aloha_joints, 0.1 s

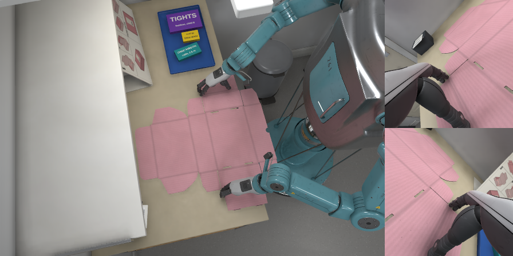R joints 27 29 -46 105 12 -73 44, 462 -144 17, -4 -1 -100, 99 11 -4, 96, tips 15 -12 123, 21 106 124, 4 106 126. L joints 2 31 -16 117 10 -73 35, 416 269 17, -4 -1 -100, -99 -11 4, 96, tips 15 12 123, 21 -106 124, 4 -106 125. Torso joints 349. Base. Camera 571 438 1135, 0 -35 -94, -100 7 -2
[0.032, 0.533, -0.284, 2.036, 0.166, -1.270, 0.603, 1.00, 0.015, 0.012, 0.123, 0.021, -0.106, 0.124, 0.004, -0.106, 0.125, 0.463, 0.501, -0.811, 1.840, 0.204, -1.271, 0.766, 1.00, 0.015, -0.012, 0.123, 0.021, 0.106, 0.124, 0.004, 0.106, 0.126, 0.349, 0.000, 0.000, 0.000]

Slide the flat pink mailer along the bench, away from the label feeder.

[-0.023, 0.536, -0.277, 2.088, 0.140, -1.288, 0.635, 1.00, 0.015, 0.012, 0.123, 0.021, -0.106, 0.124, 0.004, -0.105, 0.125, 0.446, 0.520, -0.813, 1.867, 0.214, -1.270, 0.759, 1.00, 0.015, -0.012, 0.123, 0.021, 0.106, 0.124, 0.004, 0.103, 0.126, 0.349, 0.000, 0.000, 0.000]
